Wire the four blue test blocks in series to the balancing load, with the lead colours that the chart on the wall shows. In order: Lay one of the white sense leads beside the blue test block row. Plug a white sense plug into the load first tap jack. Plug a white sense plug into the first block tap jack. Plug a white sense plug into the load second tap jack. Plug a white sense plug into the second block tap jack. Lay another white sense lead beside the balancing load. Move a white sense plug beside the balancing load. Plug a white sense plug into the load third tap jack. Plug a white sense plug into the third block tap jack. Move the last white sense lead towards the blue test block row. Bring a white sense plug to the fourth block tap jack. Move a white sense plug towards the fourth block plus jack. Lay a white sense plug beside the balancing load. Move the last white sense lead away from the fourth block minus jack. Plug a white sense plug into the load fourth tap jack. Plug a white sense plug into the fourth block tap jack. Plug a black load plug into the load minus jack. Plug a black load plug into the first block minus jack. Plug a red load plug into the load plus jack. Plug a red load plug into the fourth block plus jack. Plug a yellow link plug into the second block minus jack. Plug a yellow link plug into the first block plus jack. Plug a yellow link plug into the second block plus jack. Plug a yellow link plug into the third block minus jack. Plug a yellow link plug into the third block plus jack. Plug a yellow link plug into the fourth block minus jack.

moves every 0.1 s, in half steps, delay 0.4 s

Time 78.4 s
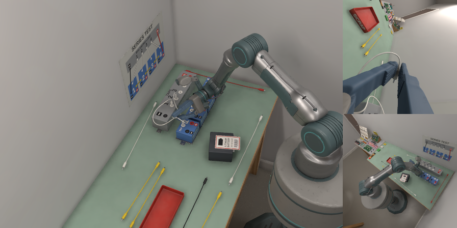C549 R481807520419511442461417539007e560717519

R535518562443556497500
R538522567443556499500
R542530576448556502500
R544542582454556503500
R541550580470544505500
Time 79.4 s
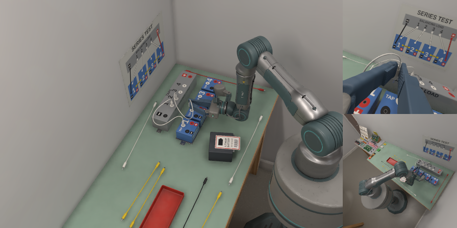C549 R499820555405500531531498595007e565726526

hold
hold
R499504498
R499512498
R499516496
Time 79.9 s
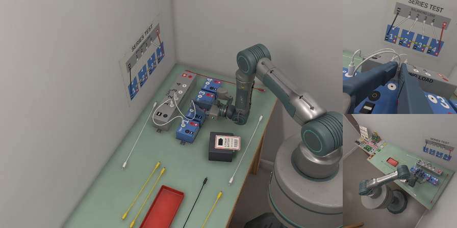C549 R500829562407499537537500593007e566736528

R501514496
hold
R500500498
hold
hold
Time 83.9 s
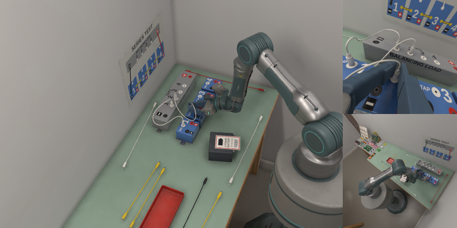C549 R498836563415540534537500593010e564719523

R501496496
hold
hold
R501494496
hold
hold
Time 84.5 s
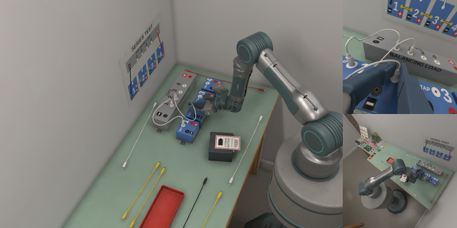C549 R498836563416541534537500593010e564718522

hold
R501494496500500500512
hold
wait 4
R503498497
R514492495
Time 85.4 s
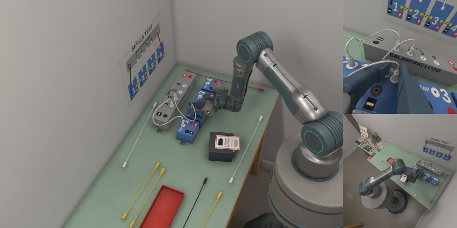C549 R498836563416541534537499593022e564717522

R526486494
R540476489
R547470482
R557468478
R567470479503496497504
R588480478511484486500
R606490478521470474500
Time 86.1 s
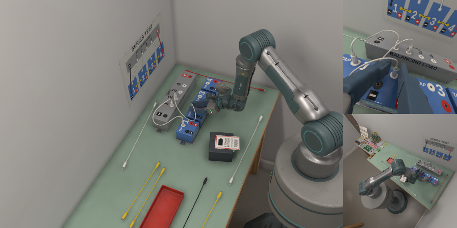C549 R503834562416542534537500593022e567714523

R612500477527458463500
R610506479533452454500
R607510480536448451500
R609514483537448449500
R610516485537448449500
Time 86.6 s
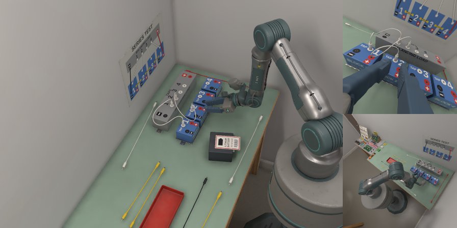C549 R523828557417547529527489596022e582704526

R610518485537448449500
R610520487535446449500
R610522489535448449500
R607526491534452453500
R603532492530458460500
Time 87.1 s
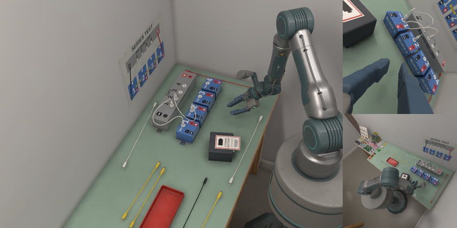C549 R551832553433573514474459587026e598692524

R592540495520472470500
R575548497510484482500
R545550500
R520544503503498497500
R504526501
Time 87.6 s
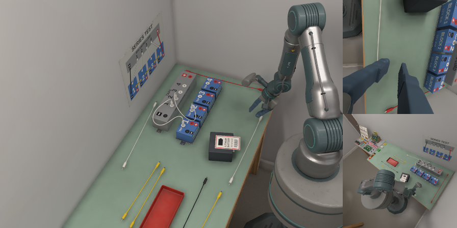C549 R578838550460590516425458551026e606687521

hold
hold
hold
R496510501500500500492
R493522504500498500500
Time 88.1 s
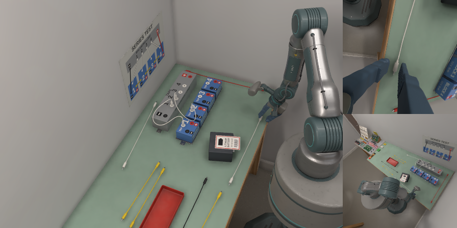C549 R589849551466592518418462543026e611696528

R491526504
R493524503500500500490
R496522501
R496522499
R499512498
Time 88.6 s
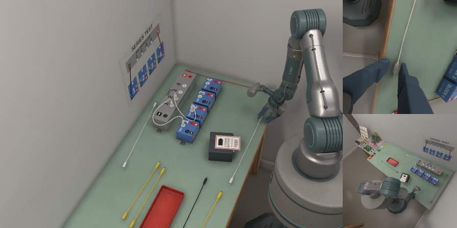C549 R588852552467592518418462543023e610698529

R497508497500500500494
hold
hold
hold
R496506499500500500497
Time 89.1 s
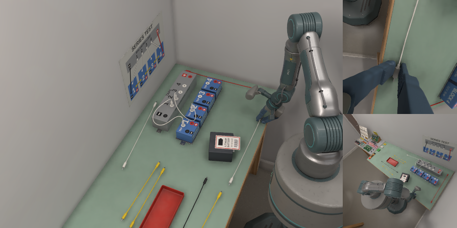C549 R587857552467593518418462543012e609703531

hold
hold
R498476500502500500500
R498442501504500501500
R501404506507504504500
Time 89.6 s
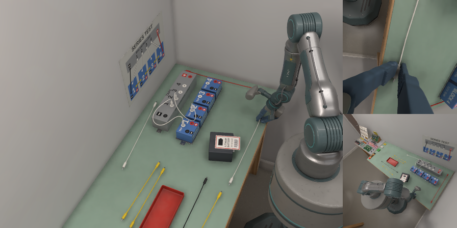C549 R587857552467593518418463543007e609703531

R504382511511510507500
R505370522515520514500
R504364528515530522500
R502362533515540532500
R503360540513546540500
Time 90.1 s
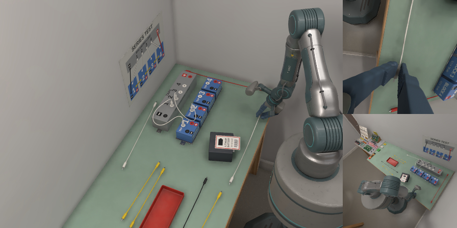C549 R586847553467592521419461543007e609694526

R504362544512546544500
R505362548513546548500
R504362550515542551500
R499362555514538553500
R482370559512528554500
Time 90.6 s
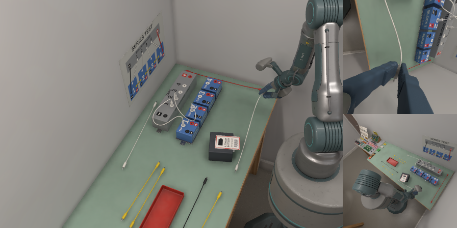C549 R588812561457580543444439557007e615670506

R457386562509520556500
R421434555501510558500
R393488542488500559500
R382538528478496558500
R384564513470496557500
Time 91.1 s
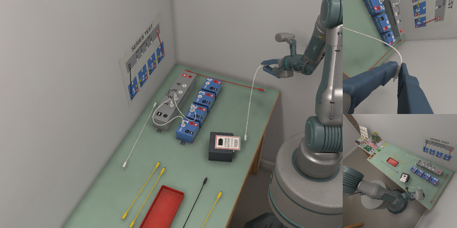C549 R587778574447552567497420560007e619659491

R391580501467496554500
R396584498465496553500
R400590497465494553500
R400592497465494551500
R402594495469492546500
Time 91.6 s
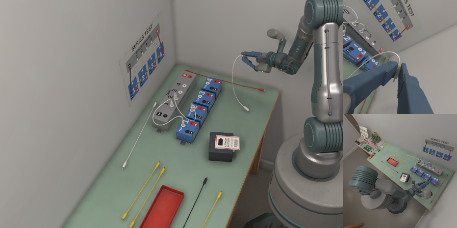C549 R562777585428530563536438570007e611671507

R404594496474492541500
R408596497482490533500
R414596498488488524500
R431588498496490516500
R445576499500492508500
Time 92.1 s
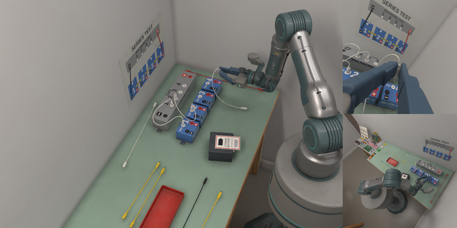C549 R536800586416512553550482585007e595701528

R461560499
R475546500
R488526497
R497510497
hold
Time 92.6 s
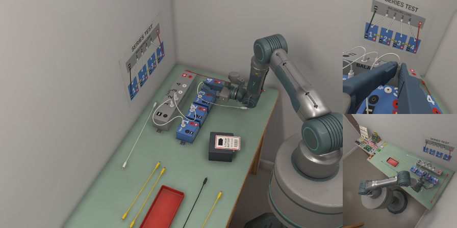C549 R516823586410500544544500590007e582732535

hold
hold
hold
hold
hold
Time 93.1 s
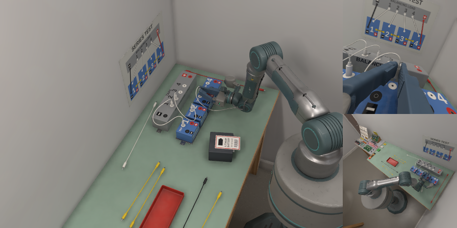C549 R512829587410499543543500590007e579739535

hold
hold
R500502498
R500508498
R500514498
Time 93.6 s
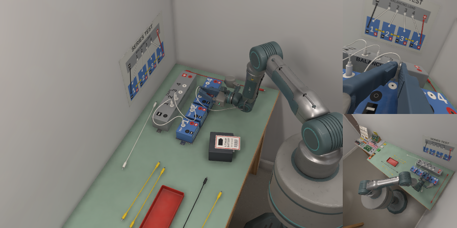C549 R512829587410500543543500590007e579739535

R502514499
hold
R501500496
R501496496502500500507
hold
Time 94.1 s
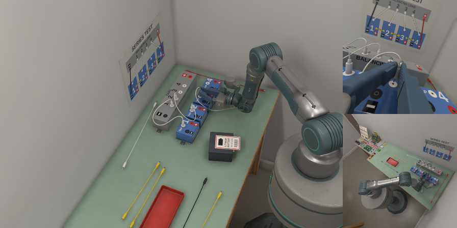C549 R512831587410500543543500590007e579741535

R500496498
hold
hold
R526492484495498497522
R552484471487494493500
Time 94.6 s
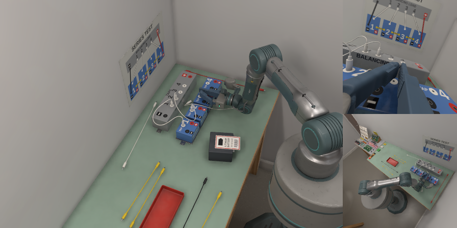C549 R512833587410499543543499590004e579742535

R565472462476480482500
R560470457466464469500
R558478456466454455500
R556490456468450443500
R557498460477456433500
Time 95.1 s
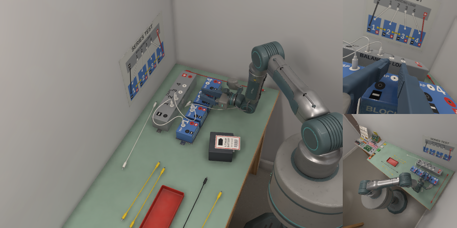C549 R517832584409503542542502591026e583738536

R560500463485464424500
R564500466493472418500
R565500468501480416500
R566500473513486419500
R568498473522492425500
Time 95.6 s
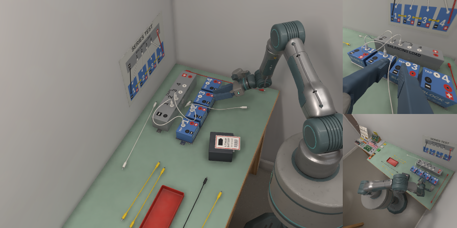C549 R532828574412547503513517598026e596712533

R572496474536496437500
R579494471545496449500
R582494466550492461500
R583496464552486471500
R581510462540486477500
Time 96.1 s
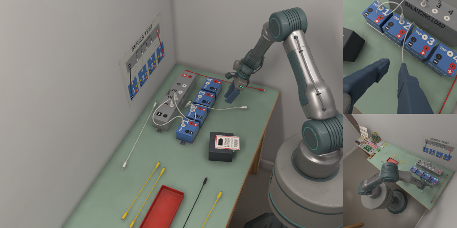C549 R548829566462592496507507600026e589690519

R582528460527490482500
R563538476511496486500
R537540492502500492500
R516526500
hold
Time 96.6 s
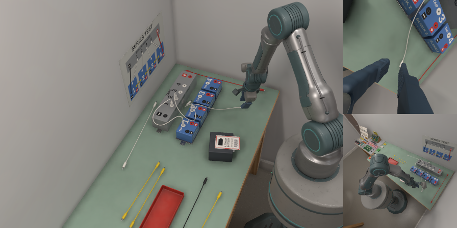C549 R568829559491594534496466594026e586679509

hold
hold
R490512518500504500500
R478528540500506500500
R468542556500508500500
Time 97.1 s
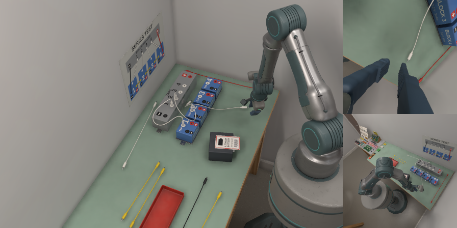C549 R577837556496592538493462592026e586684514

R467544560500510500500
R470540557502510500500
R474532547502508500500
R484518525
R494504507
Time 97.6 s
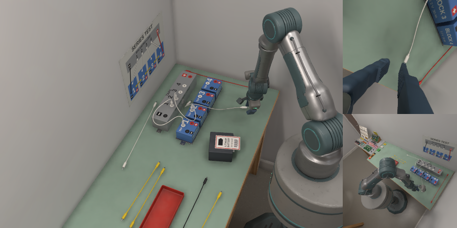C549 R573842563498593538496462592026e583690518

hold
hold
hold
hold
R505510505500506500492
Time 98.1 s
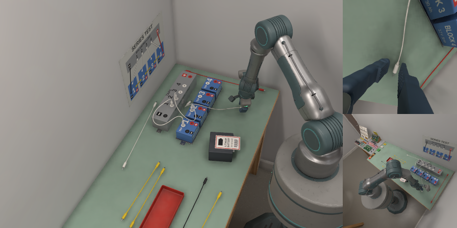C549 R568850573500592538501462592026e579700522

R508522510500510500500
R506528510500508500500
R503522505502504500495
R501522502
R501522502
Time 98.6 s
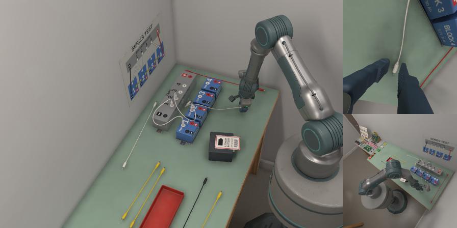C549 R568850574501592538502462592026e579700522

R502514500
R502510500500498500494
hold
hold
hold
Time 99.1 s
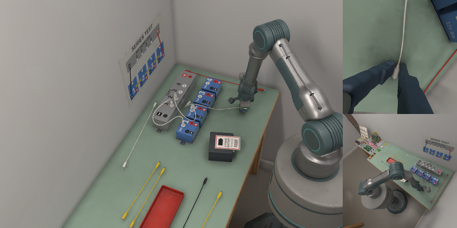C549 R569856576502592538506462592013e578706525

R501508502500500500497
hold
hold
R503476503502500500500
R505442503
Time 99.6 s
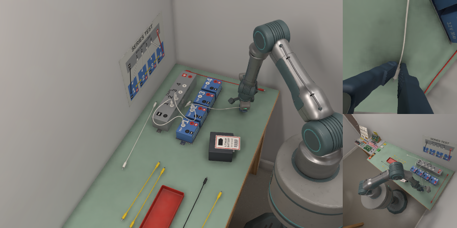C549 R569857576502592538506462592008e578707525

R508400502505504505500
R513376497504506511500
R519360496502510517500
R525358498496514524500
R529358499493518531500
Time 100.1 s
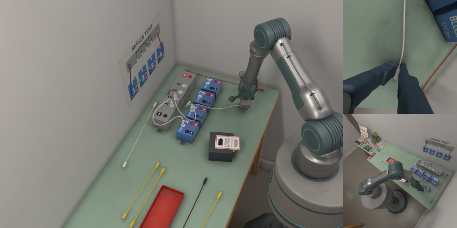C549 R569852577502592539506461592008e580702524

R533360500489520537500
R537362501489518538500
R539362499492514541500
R536358502498512545500
R525360506505508548500
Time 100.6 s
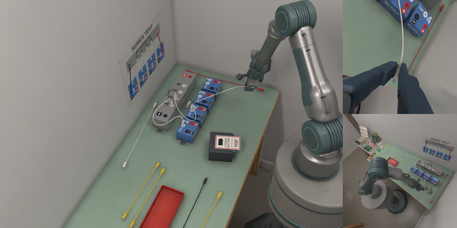C549 R574817577490592539522464591008e594675508

R483386512508498553500
R435426515511488556500
R397488517507482559500
R382542513502484560500
R381576509500488560500
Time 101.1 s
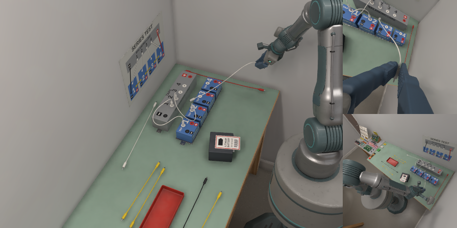C549 R583782578461584537543481588007e612658489

R386584506505496557500
R392586503508504553500
R396588504513508550500
R398594505517512543500
R400598507518514535500
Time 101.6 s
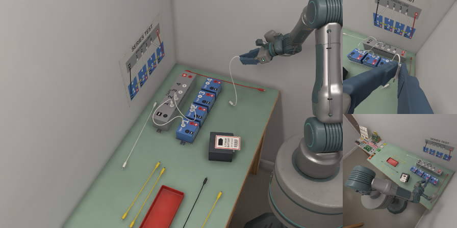C549 R559781582421552533538499593007e612670506

R402600506518512527500
R409600503518508521500
R423592502516502512500
R440580500511498507500
R459564500
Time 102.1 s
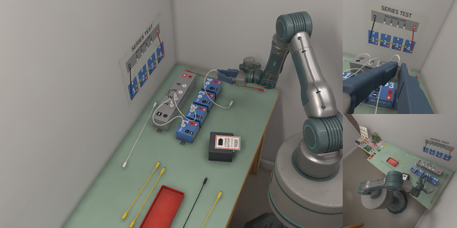C549 R532803585410514542543505590007e596704530

R471552499
R484532496
hold
hold
R500498498
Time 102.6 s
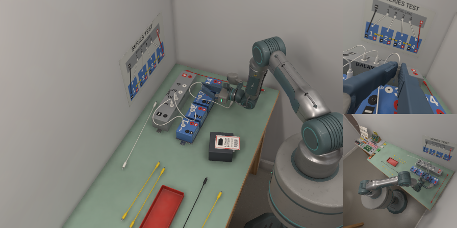C549 R514825587410498544544499590007e581734535

hold
R499504498
R499512496
R501516496
R500516498
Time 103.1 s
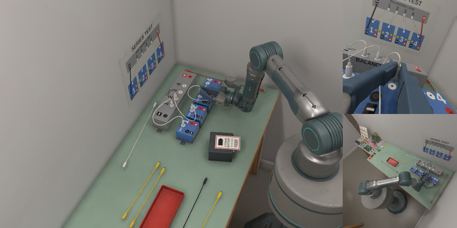C549 R512829587410499544544500590007e579739535

R500508498
hold
R501498496502500500507
hold
hold
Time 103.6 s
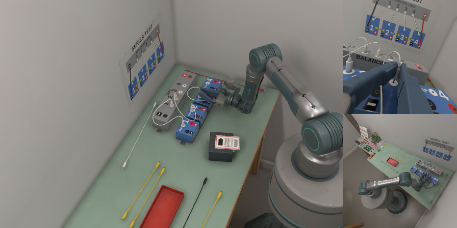C549 R512832587410499544544500590007e579742535

hold
hold
hold
hold
hold
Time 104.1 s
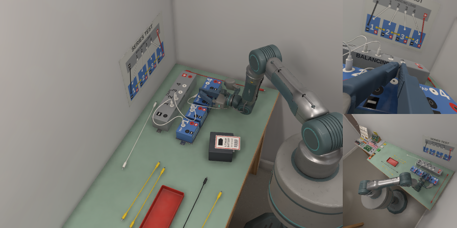C549 R512833587410499544544499590005e579743535

hold
R524492487497500497521
R547486476489500493500
R563474470476498482500
R564470466464492471500
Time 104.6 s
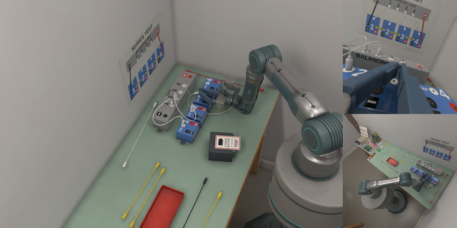C549 R512833587410499544544499590005e579743535

R568474465457488457500
R575486462453486446500
R579492461456490436500
R583496460461494429500
R587498463471502423500
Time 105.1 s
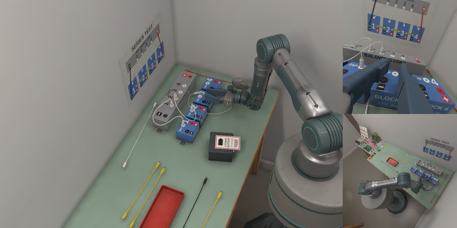C549 R523829582410516541543508590026e587727535

R590498466482508420500
R594498467497512419500
R596498469507512419500
R594500469515510421500
R591504470518508426500
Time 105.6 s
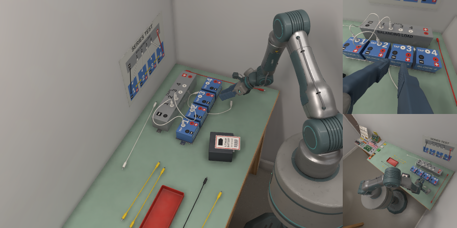C549 R543828572434572522546516587026e595694524

R588516467513506435500
R581528470508504450500
R562536482503504470500
R539538493499504485500
R516524500
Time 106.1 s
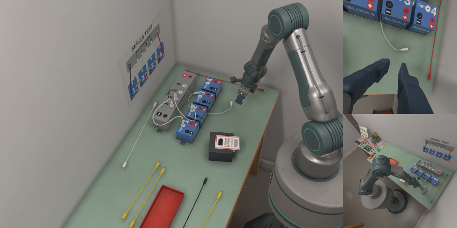C549 R567828565495595531553477581026e585680510

hold
R501498496
hold
hold
hold
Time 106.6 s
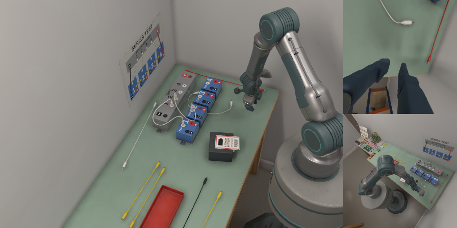C549 R580837562519593533549463579026e580687514

hold
R485484505502490500500
R471472511500478502500
R465476518495458503500
R468492521491438504500
R472502524489426504500
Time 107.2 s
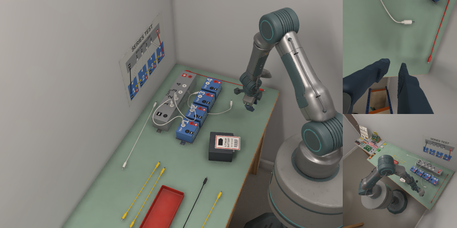C549 R580837562519593533548462579026e580687514

R474504523491422504500
R475504521495422503500
R477506517497424503500
R477506519501426506500
R477506519504428507500
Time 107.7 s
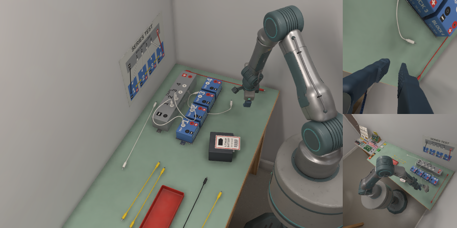C549 R571834568501595531506469595026e584685514

R477508519510428509500
R475510517512424509500
R476514515510422509500
R478516513509422506500
R479522511506430501500
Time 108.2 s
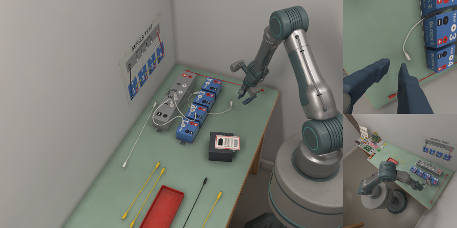C549 R565836573479595524446468578026e590689519

R477530511502442499500
R477536509503462497500
R478540507502484499500
R483530502
R492514500
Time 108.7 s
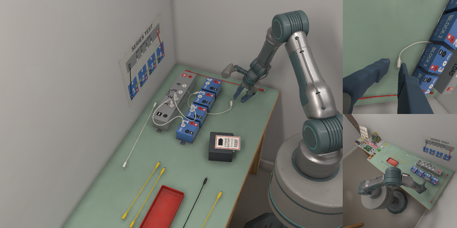C549 R559841578463592511411461526026e594698526

hold
R502496499500500500500
hold
hold
hold
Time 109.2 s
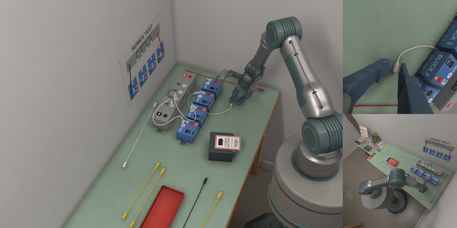C549 R555849580463593507409462515026e591707530

R494510499500498500492
R490522498500496500500
R490526498
R492522498502498500492
R494522499
R497522497
